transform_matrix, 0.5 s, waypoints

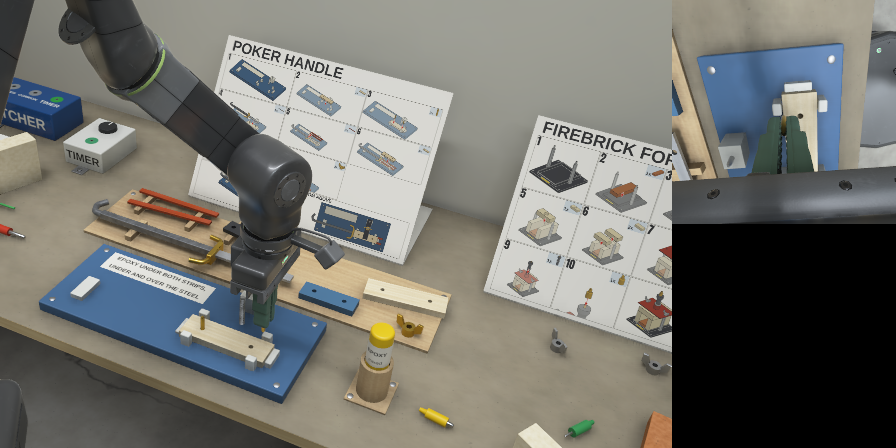R 221 -435 80, 0 0 -100, -82 57 0, 4. Base. Camera -494 -298 772, 77 -24 -59, -23 -97 10
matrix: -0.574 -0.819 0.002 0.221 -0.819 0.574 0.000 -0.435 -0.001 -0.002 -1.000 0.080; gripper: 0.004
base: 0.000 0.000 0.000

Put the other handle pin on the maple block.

matrix: -0.574 -0.819 0.000 0.212 -0.819 0.574 0.003 -0.418 -0.003 0.002 -1.000 0.068; gripper: 0.000
